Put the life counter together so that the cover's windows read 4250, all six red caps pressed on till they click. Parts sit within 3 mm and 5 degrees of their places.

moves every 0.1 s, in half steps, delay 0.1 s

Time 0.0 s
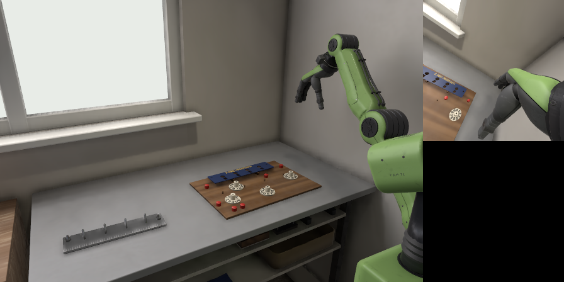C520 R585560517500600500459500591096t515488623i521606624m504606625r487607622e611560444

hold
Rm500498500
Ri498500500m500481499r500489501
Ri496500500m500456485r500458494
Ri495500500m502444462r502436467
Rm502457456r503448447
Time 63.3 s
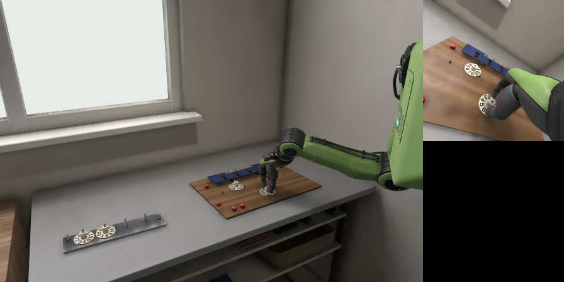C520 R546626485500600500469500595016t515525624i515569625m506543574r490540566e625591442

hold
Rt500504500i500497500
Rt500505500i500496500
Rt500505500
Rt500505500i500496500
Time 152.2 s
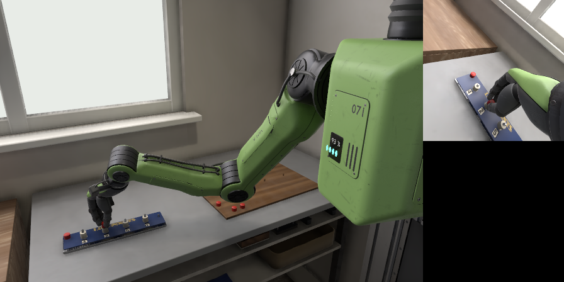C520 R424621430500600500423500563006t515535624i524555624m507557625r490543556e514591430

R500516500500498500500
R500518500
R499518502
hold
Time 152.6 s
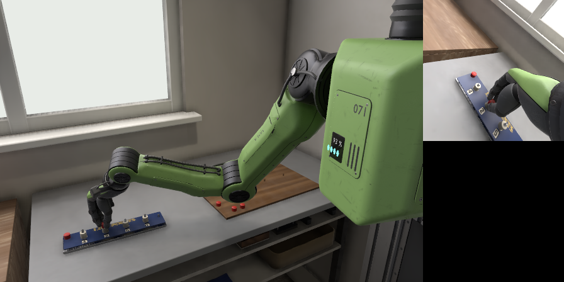C520 R424622430499600500422499562006t515534624i524554624m507557625r490543556e515592429

R502510501
R502506501
R499506502
hold
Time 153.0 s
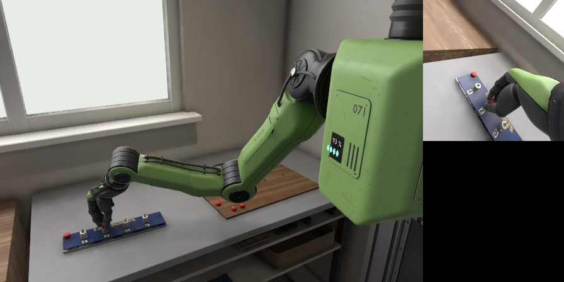C520 R424622430500600500422500562006t515534624i524554624m507557624r490543556e515592430

hold
R500504500t502512496i498493497m499495498
Rt500499500i500499500m500499500
R500502500t500498500i500501500m500501500
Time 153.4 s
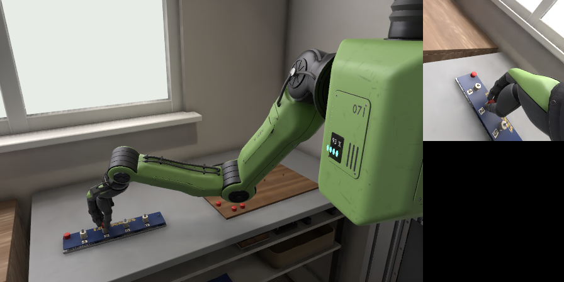C520 R424622430500600500422500562007t515533624i523554624m506557625r490543556e514592430

R500496500500502500500t500498500i500503500m501503500
R501478503500506500500t500498500i500504500m500505500
R500460504500508500500t500493500i501510500m500509500r500499502
R497468512500510500500t500494500i500510501r500499505
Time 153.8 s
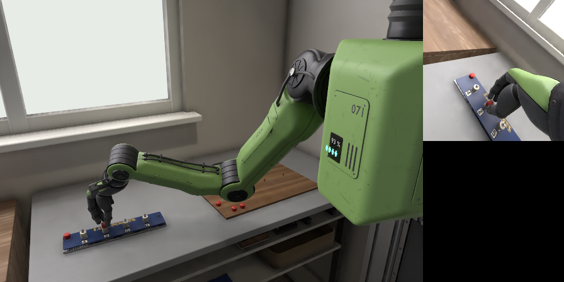C520 R424619431500600500423500564014t514530624i524558624m507561625r490543556e514591430

R496488520500510500500t501496500r500499506
R497498516500508500500m500502501r500499506
Rr500499505
Ri500501500r500499504
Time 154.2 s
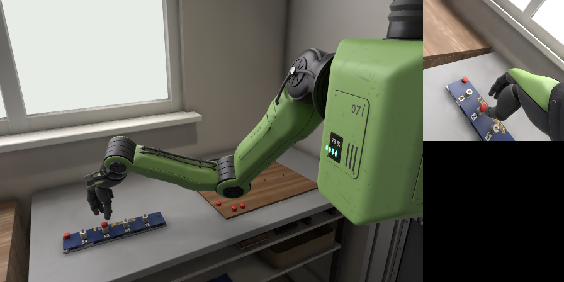C520 R424616433500600500428500569027t515525624i524567625m507567625r490541563e512589431

hold
B500500499
B498500491
B494500478
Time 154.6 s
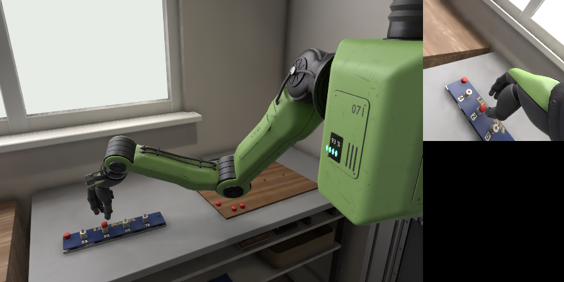C520 R424616434500600500428500569027t515525624i524568625m507568626r490540566e512589431

B489500462
R503498503 B485501448
R503500503 B482501437
R504500502 B481501430
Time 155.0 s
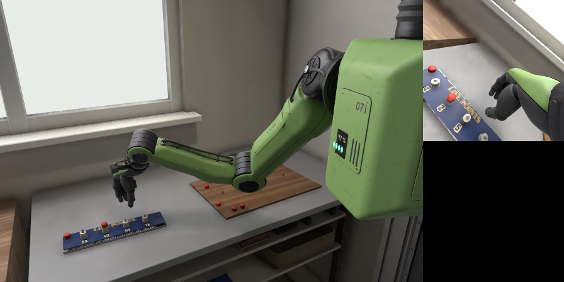C520 R443616457500600500439500579027t515525624i524568625m507568626r490540566e529589441

B480501427
B479501427
B480501431
B483501439
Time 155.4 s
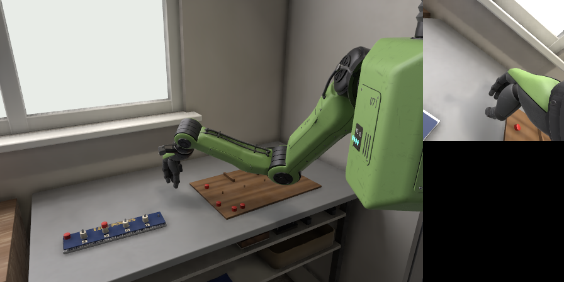C520 R475616484500600500457500590027t515525624i524568625m507568626r490540566e557589450

B486501450
B490501464
R498500499 B494500480
R496500498
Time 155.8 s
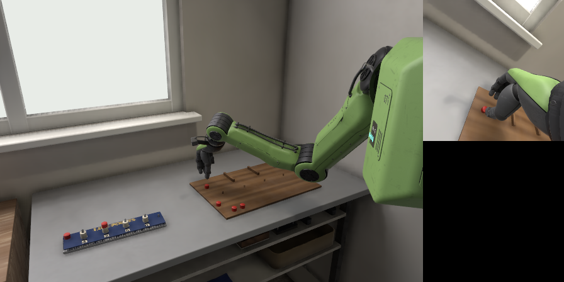C520 R495616495500600500467500594027t515525624i524568625m507568626r490540566e572589453

hold
hold
hold
hold
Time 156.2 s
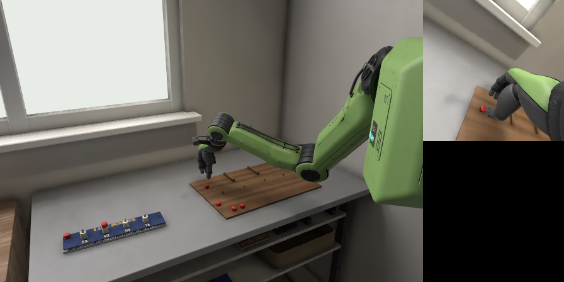C520 R494616495500600500467500594027t515525624i524568625m507568626r490540566e571589452

hold
hold
hold
hold
R499516497500498500500
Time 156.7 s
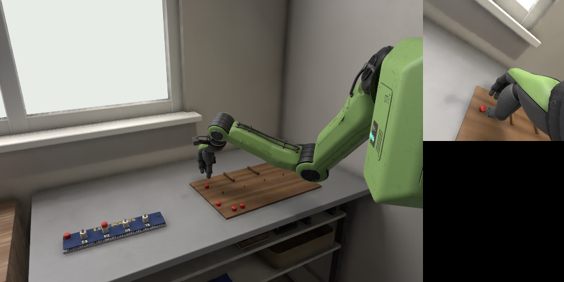C520 R494616495500600500467500594027t515525624i524568625m507568626r490540566e571589452

R500532496500494500500
R500542496500492500500
R499544497500492500500
R499536497500494500500
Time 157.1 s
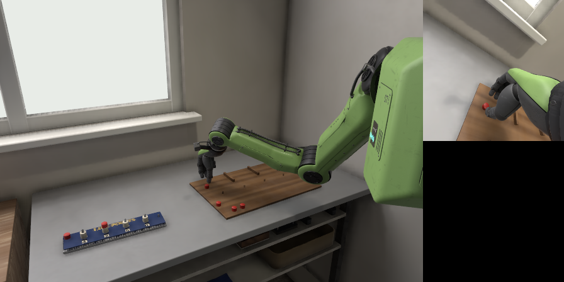C520 R494621494500600500464500593027t515525624i524568625m507568626r490540566e573591451

R501524498500496500500
R501514498
R500506500500498500500
R500500500
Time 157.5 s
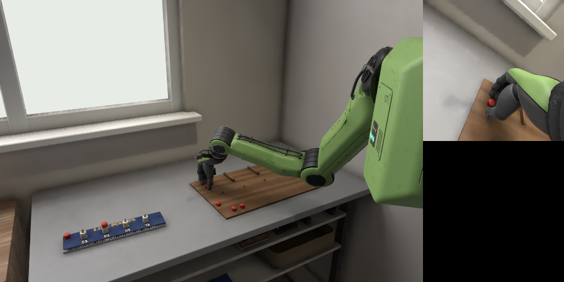C520 R494627494500600500461500592027t515525624i524568625m507568626r490540566e574592450

hold
Rt500504500i500496500m500495500
Rt500505500i500495500m500494500
Rm500494500
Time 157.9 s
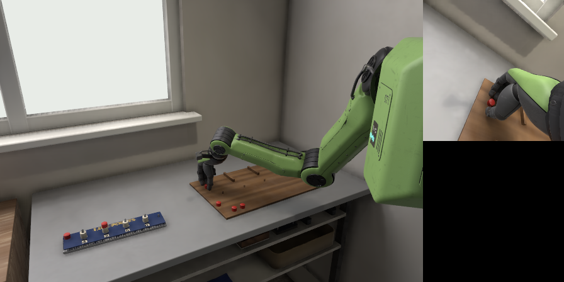C520 R494627494500600500460500592024t515527624i524566625m507565626r490540566e574592450

Rt500504500i500495500m500494500
Rt500504500i500495500m500494500
Ri500495500m500494500
Rt499504500i500495500m500494499
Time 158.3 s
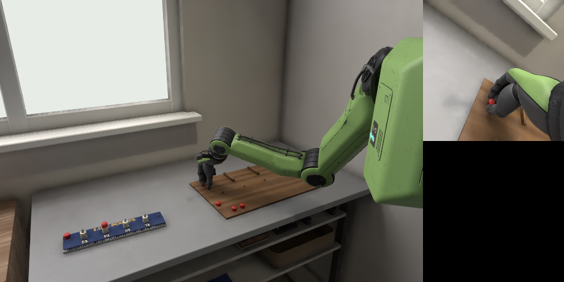C520 R494627494500600500460500592011t516532624i524559625m507558626r490540566e574592450

Rt499499500i500495500m500499499
Ri500494500
Rt500507498i499498499m499496498
Rt502518495i498495498m499491497r500500498
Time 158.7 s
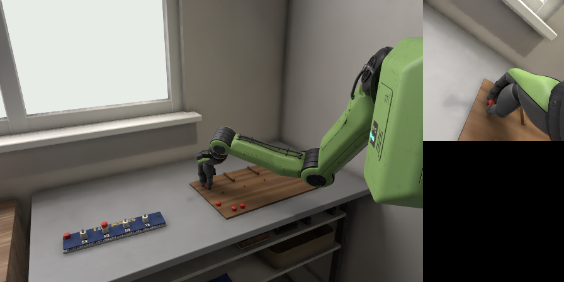C520 R494627494500600500460500592011t515530625i524555626m507557625r490540566e574592450

Rt502519495r500500497
R500494500t502519494i499493497m500491496
R500470500500506500500i498491496m499490495r500500497
R496444498500508500500i498491496m499490495r500500497
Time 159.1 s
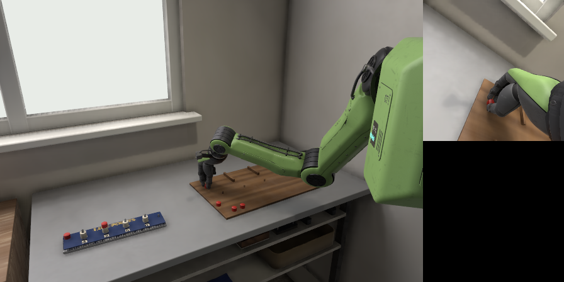C520 R494626494500600500461500592007t515534624i524556626m507556626r490540563e574592450

R484434482500498500500
R467440466500486500500r500500497
R453464452500474500500
R447488445500466500500
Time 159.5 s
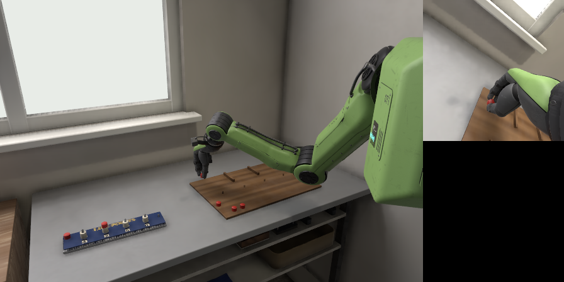C520 R489613489500600500457500590007t515534624i523556625m506555626r490540559e569590450

R443502441500464500500r500501498
R439502439500464500500
R437502434500464500500
R434502431500464500500r500501499
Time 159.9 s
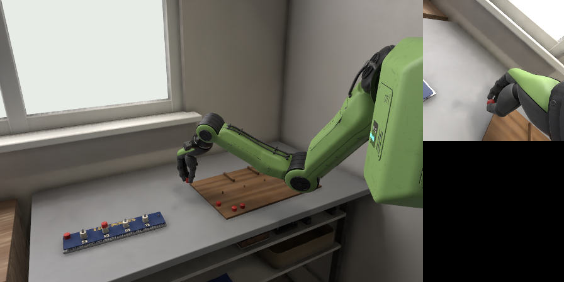C520 R476613475500600500432500573007t515534624i523556625m506555626r490541557e559592440

R430502429500464500500
R429502426499464502500
R426502423499464502500r499501499
R426502423500464500500t501519493m500490494
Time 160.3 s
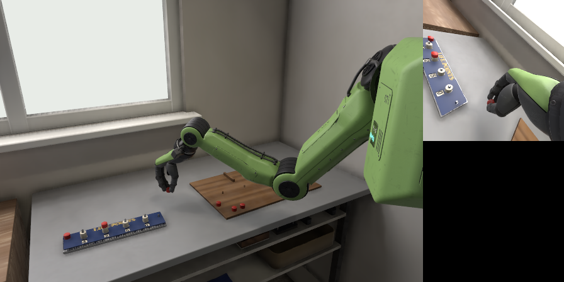C520 R463614462500600500417500556007t515534624i523556625m506555626r490542556e551592433

R424502422500466500500
R424502422499468502500t502521492i498490496m500489494
R428500424499470502500t502524491i498488495m499488494
R435500429499474502500t502525490m499487494
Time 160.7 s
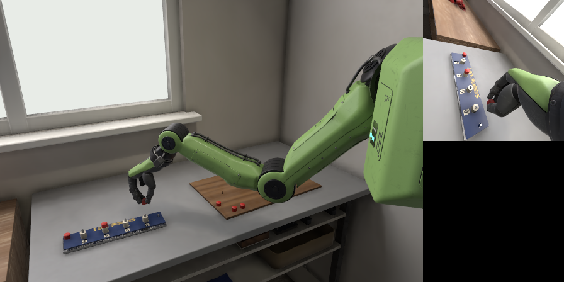C520 R445614444500600500405500531007t515534624i524556625m506555625r489543556e536586421

R448500443500480500500
R463500460500486500500m500487493
R481500479t501521492i497490496m500488494
R493500491499498502500t501516494i497492497m499490495
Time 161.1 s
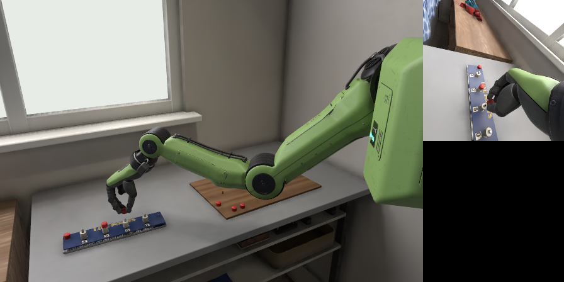C520 R437614436501600500402501520006t515534624i525556625m507555625r489543556e530581417

hold
Rt501518494
hold
hold
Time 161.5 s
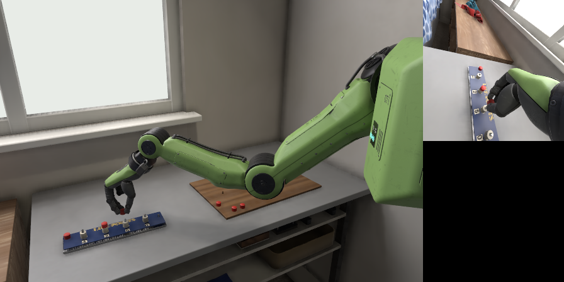C520 R436614435500600500402500520006t515534624i523556625m505554625r489543556e530581417

hold
R503502503
R504506506
R503506508500502500500
R502508505
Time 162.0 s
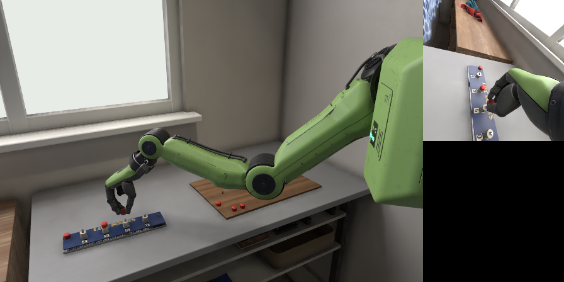C520 R437615436500600500402500521006t515534624i523556625m505554625r489543556e531581417

R501514503
R502522501
R500524500
R500522500t500517494
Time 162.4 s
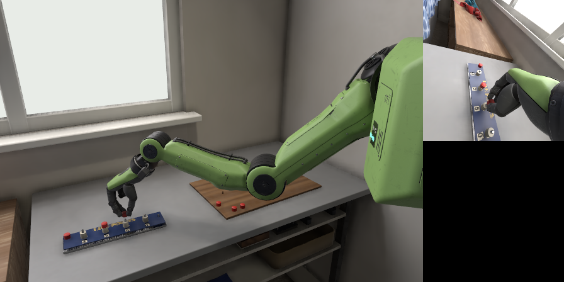C520 R437619437500600500402500521006t515534624i523556625m505554625r489543556e532582417

R500514500
R502508501500500500500t500518493i498490496
Rt501521492i498489496m500489494
Rt501523491i498488495m500488493
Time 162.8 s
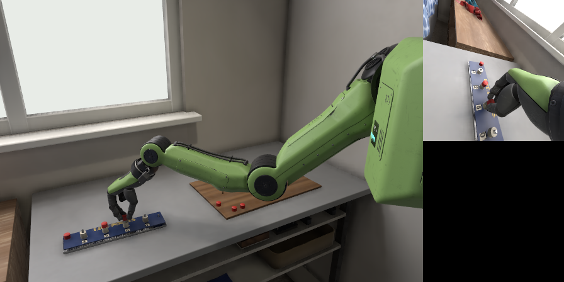C520 R437620436500600500402500521006t515534624i523556625m505554625r489543556e532582417

R500502500t501524491i498487495m500487493
R500506500
R499512502i497488495
R499516502t500517494i497492497m500491495
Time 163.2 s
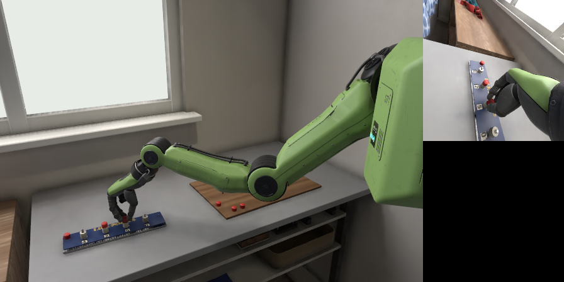C520 R437621436500600500402500521005t515534624i525555625m505554625r489543556e532583417

R501518503t501520493m500490495
R501518503t501522492i497490496
Rt502525490i497489495m500489494
R501508503
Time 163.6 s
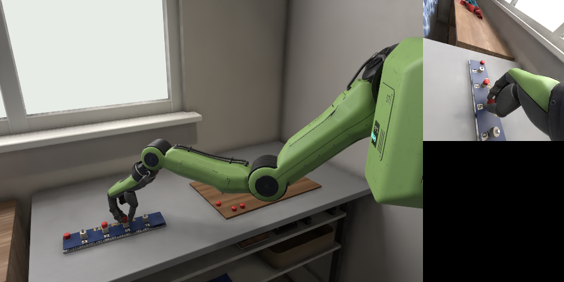C520 R437622436499600500402499521005t515533624i524555625m505553624r489543556e532583417

R502502501m500490495
hold
hold
R502500501t501519493i498491496m500492496
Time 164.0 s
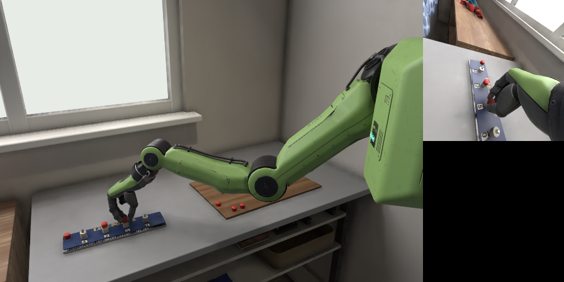C520 R437622436500600500402500521006t515534624i523556625m505553624r489543556e532583417

Rt500507498i499497499m500497499
R499498502t500499500i500501500m500500499
R501490503t500498500i500502500m500502500
R509468504500502500500t500497500i500503500m500503500
R521448507t500496500i500503500m500504500
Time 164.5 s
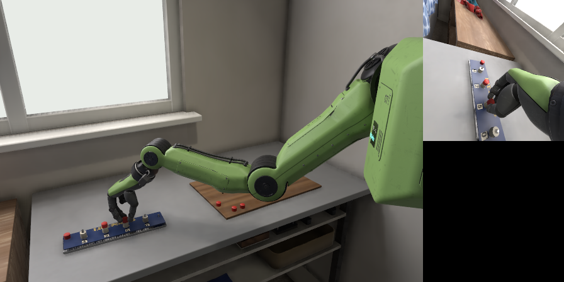C520 R437621437500600500402500522010t515532624i524559626m505555624r489543556e532583417

R555456514500508500500t500493500i500508500m500511501r500498504
R586480521500514500500t500495500m501510501r500499505
R604500527500518500500m501508501r501499505
R606504527498520499500r501499506
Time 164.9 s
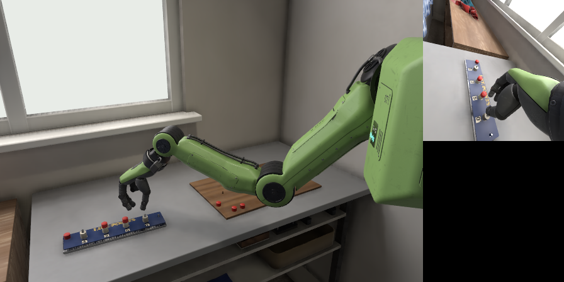C520 R451614440499600500404499529025t515526624i524567625m506565625r489542560e544592419

R606506527499522497500
R604506527499522497500r500499504
R606506527501524498500t500501500
R605506529500526500500
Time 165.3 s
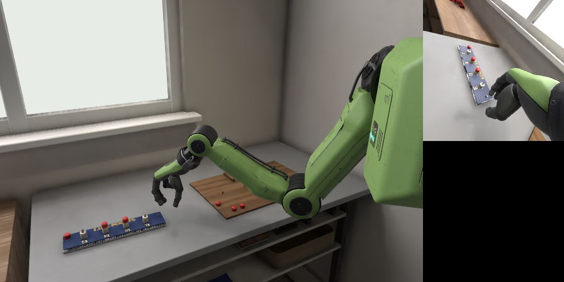C520 R473615446500600500410500544027t515525624i524568625m506567626r490540565e562600423

R603506528500528500500r500500501
R596504525499528497500
R576504519499522497500
R553504514501516498500
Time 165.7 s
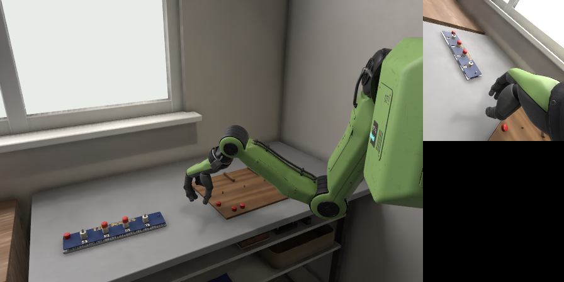C520 R494615451500600500420500560026t515526624i524568625m506567626r490540566e579602429

R527502509
R509500504
hold
hold
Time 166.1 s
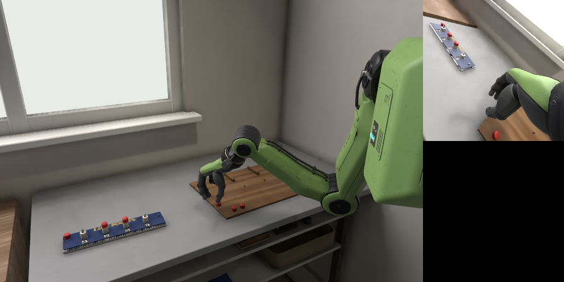C520 R499616453500600500423500564026t515526624i524568625m506567626r490540566e583602431

B499500498
B494500488
B486500472
R504498500 B480501457
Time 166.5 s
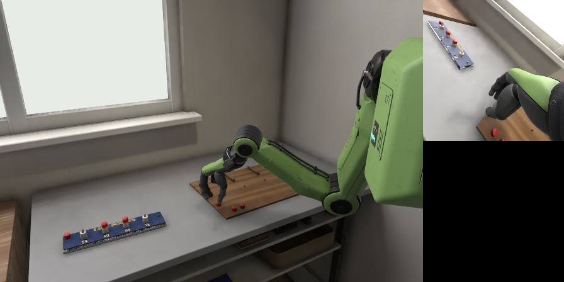C520 R504616455500600500425500567026t515526624i524568625m506567626r490540566e587602431

R506498501499502502500 B478501453
B483501463
R496500498500500500500 B491500482
hold
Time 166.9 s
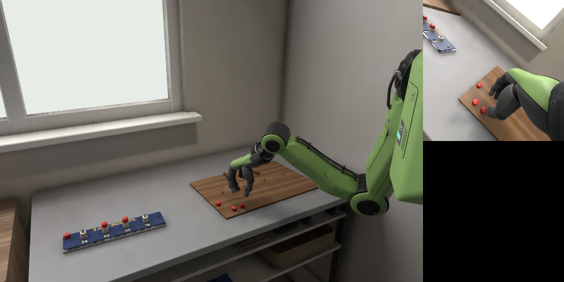C520 R522616462499600500433499575026t515526624i524568625m506567626r490540566e601602429

hold
hold
hold
hold
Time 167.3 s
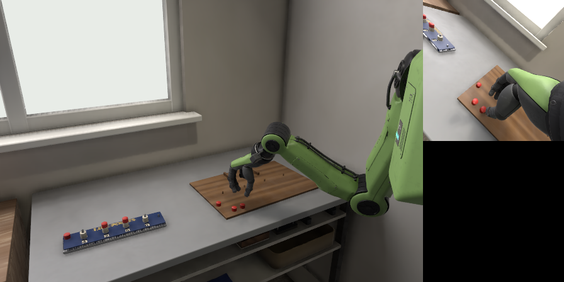C520 R521616462500600500433500574026t515526624i524568625m506567626r490540566e602602429

hold
hold
hold
hold
R503514499500498500500
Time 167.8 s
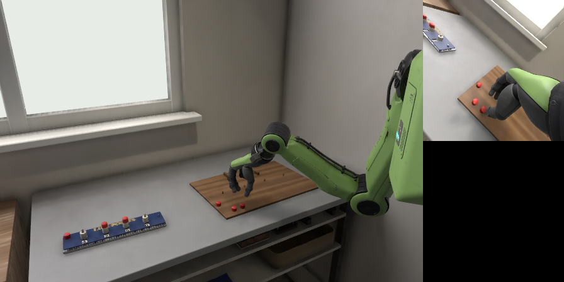C520 R521616462500600500433500574026t515526624i524568625m506567626r490540566e602602429

R503532497
R505542498500496500500
R503544497500496500500
R503536499500496500500
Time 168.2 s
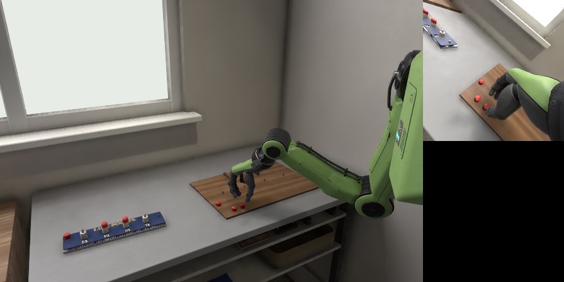C520 R522621461500600500432500573026t515526624i524568625m506567626r490540566e605603427

R501526498
R500512500
hold
R500500500
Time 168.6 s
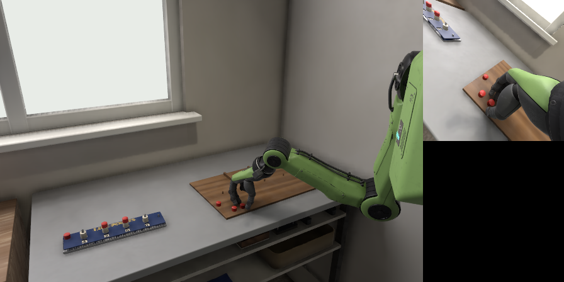C520 R522627461500600500430500572026t515526624i524568625m506567626r490540566e607603426

hold
Rt500504500i500496500m500495500
Rt500505500i500495500m500494500
Ri500495500
Rt500504500i500494500m500494500
Rt500504500i500495500m500494500
